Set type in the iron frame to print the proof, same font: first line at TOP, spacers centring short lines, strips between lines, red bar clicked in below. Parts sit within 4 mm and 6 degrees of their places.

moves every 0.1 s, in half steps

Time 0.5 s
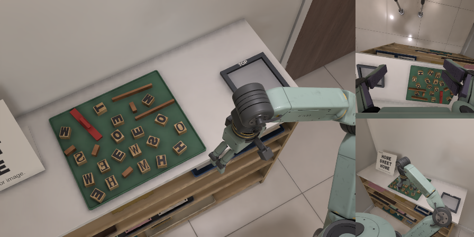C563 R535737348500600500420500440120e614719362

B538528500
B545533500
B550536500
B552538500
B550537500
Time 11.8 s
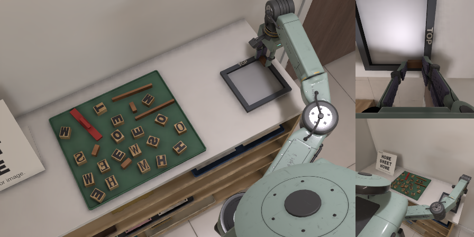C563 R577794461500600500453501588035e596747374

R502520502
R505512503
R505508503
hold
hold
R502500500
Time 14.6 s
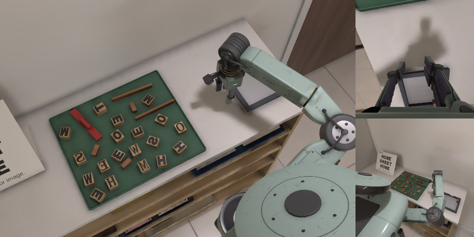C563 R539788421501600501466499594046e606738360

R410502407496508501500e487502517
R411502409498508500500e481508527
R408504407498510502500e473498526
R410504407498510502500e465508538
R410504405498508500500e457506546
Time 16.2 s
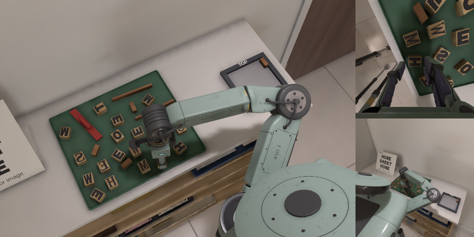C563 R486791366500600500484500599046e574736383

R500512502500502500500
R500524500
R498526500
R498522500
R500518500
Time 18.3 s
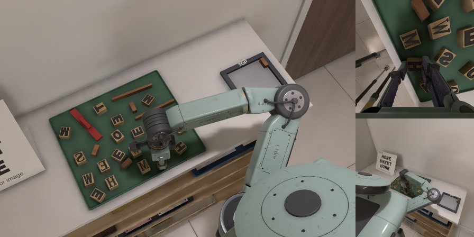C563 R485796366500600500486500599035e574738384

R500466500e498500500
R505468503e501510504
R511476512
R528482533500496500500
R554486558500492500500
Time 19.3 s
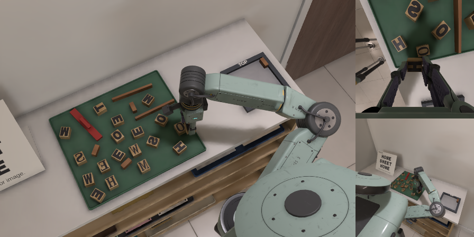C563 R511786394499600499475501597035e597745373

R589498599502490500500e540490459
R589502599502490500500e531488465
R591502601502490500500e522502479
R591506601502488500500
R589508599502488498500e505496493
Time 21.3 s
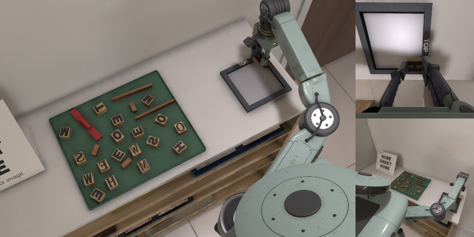C563 R572789459500600500453500588035e597749374

R500534500
R502528500
R504518501
R504512501
R504508501
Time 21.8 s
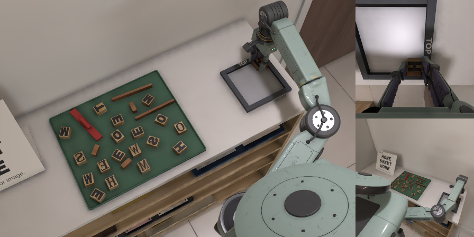C563 R572797459500600500453500588035e599753374

R504504499
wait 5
R502502502
hold
hold
R500500500
hold
hold
hold
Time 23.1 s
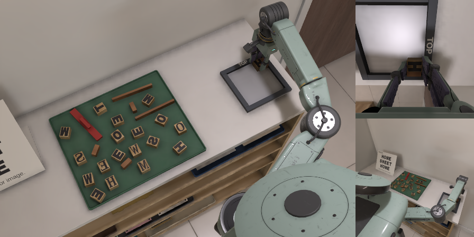C563 R573797459500600500453500588035e599753374

R500500500500500500511
hold
hold
hold
hold
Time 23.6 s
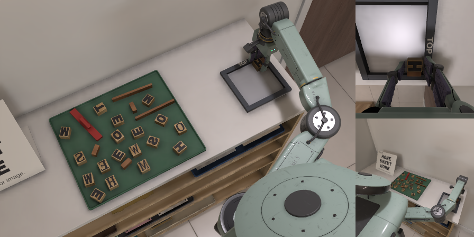C563 R573797459500600500453500588046e599753374

hold
R500494500
R502480500
R500472498
R492476493500498500500
R476480483500494498500
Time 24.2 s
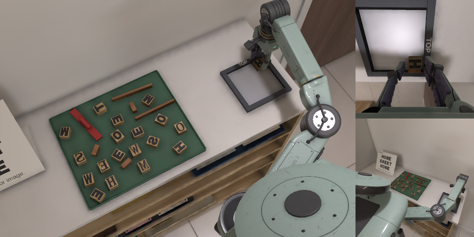C563 R572792458500600500453500588046e598750374

R448482466500490498500
R420484450500484500500
R402486437500482500500
R395490433498480500500
R395492433498478502500
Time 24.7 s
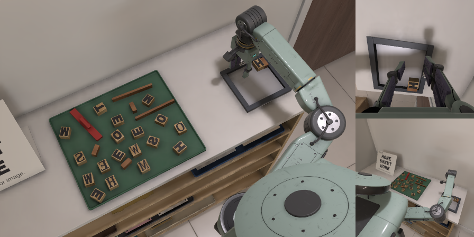C563 R551788445501600501441500580046e600747371

R393496431498478502500
R393498431498480500500
R391502432498480500500
R391504430498478502500
R393504431498478502500
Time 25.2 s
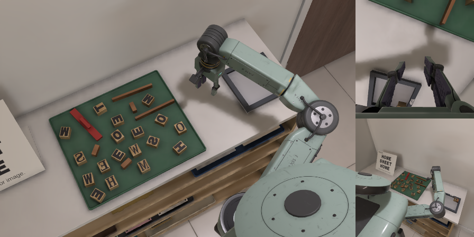C563 R521788426500600501426500567046e594745375

R393504431498480500500
R393506433498480500500
R395506433498480502500
R409506440498482502500
R426506453500484500500
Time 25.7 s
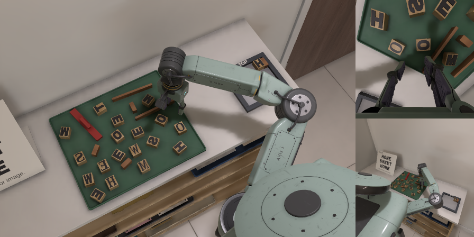C563 R493790408500600500414500552046e579744384

R446506467500488500500
R469504480
R488504490
hold
hold
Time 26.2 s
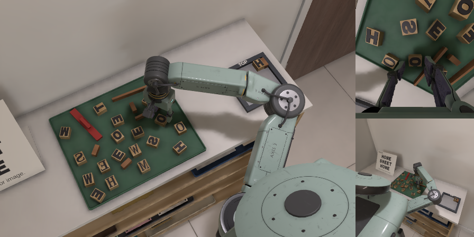C563 R485791403500600500412500547046e573743386

hold
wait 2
R498500500
hold
R500500500500498500500
hold
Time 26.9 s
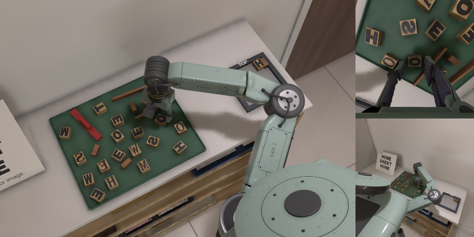C563 R485791403500600500412500547046e573743386

hold
R498510500
R498522500
R500526500
R500522500
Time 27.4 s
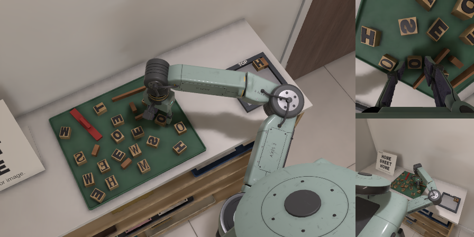C563 R485794403500600500411500546046e573745387

R500518500
R500512500
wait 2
R500500500
hold
R500500500500500500460
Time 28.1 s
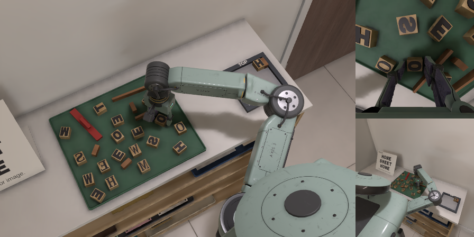C563 R485797403500600500411500546046e573746387

R500500500500500500460
R500500500500500500460
R500500500500500500460
R500500500500500500464
hold
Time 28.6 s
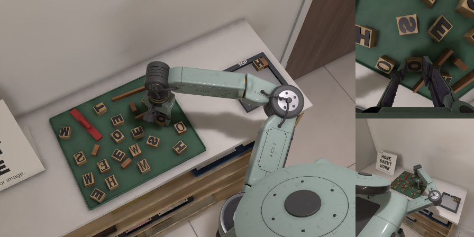C563 R485797403500600500411500546035e573746387

hold
hold
R500498500
R500490500
R500480500
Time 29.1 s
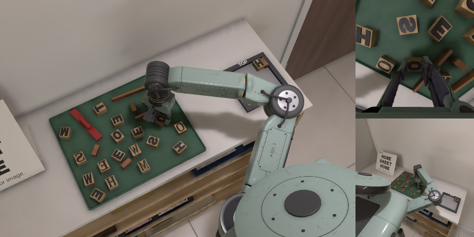C563 R485796403500600500411500546035e573746387

R500470500
R502464500
R508468507
R522478516500504500500
R550484532500512500500
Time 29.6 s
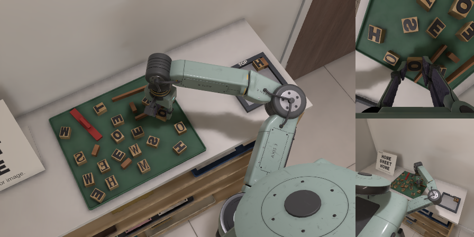C563 R487788405500600500412500547035e574743386

R577484551500518500500
R596486565500520500500
R606490571500522500500e560502466
R610496572500524500500e558502465
R610498572500524498500
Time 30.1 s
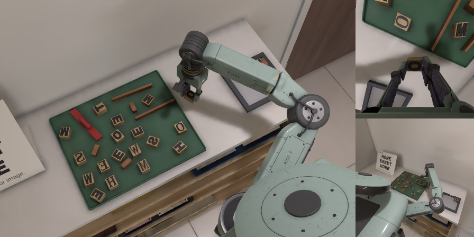C563 R513785422499600500423500564035e590744377

R610502574502524498500
R608504573502524498500
R612506574502524498500
R608508573500524500500
R606510573502524500500
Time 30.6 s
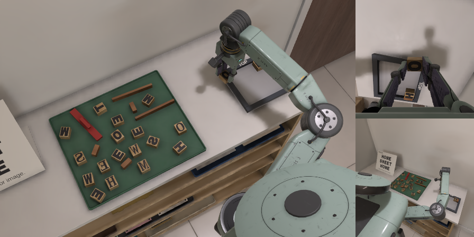C563 R544786441499600499439500579035e598747373

R603510570502522498500
R586508557502518498500
R567508545502516498500
R539506528
R516504515502504500500
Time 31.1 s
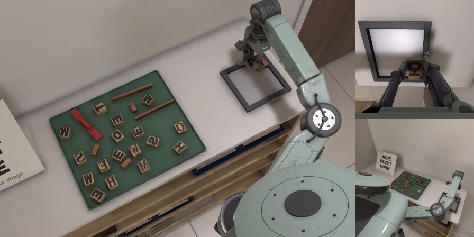C563 R565788455500600499453501588035e597748374

R503502505
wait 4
R498500500
hold
R498500500
hold
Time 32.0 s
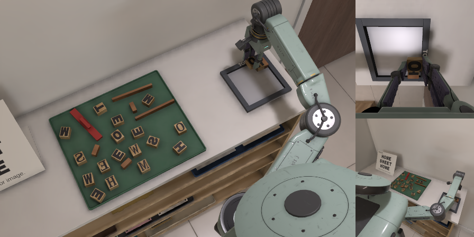C563 R565789456500600500453500588035e597749374

hold
hold
R500514500
R500528498
R500532498
R500528500
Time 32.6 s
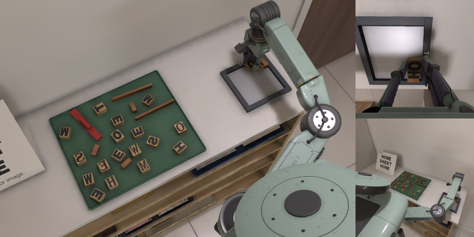C563 R565794455500600500453500588035e599751373

R504518501
R506512501
R506508501
R504506499
R502502500
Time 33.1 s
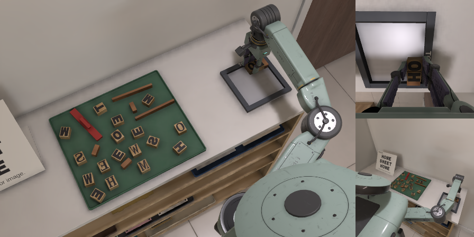C563 R566797455500600500453500588035e600753373

hold
hold
R500502500500500500511
hold
hold
hold
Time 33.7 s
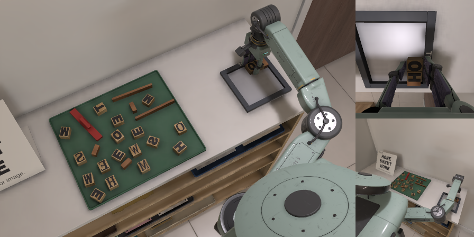C563 R566797455500600500453500588042e600753373

hold
hold
R500490500
R500476500
R496470499500496500500
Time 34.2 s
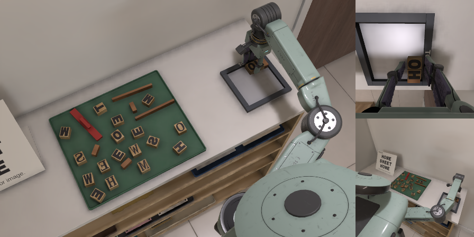C563 R566794455500600500453500588046e599751373

R485474495500490500500
R458478485500474500500
R424480471500452500500
R396484463500434500500
R382488458500426500500
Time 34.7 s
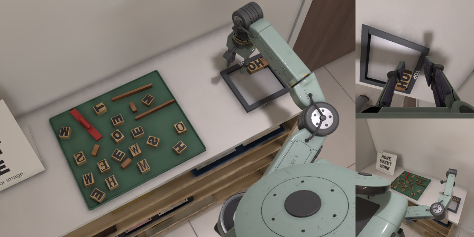C563 R547788449500600500422500562046e596749375

R373492454500420500500
R373496454498420500500
R371500454498420500500e451484527
R376502455500422500500e446476524
R375502453500422502500e439490530
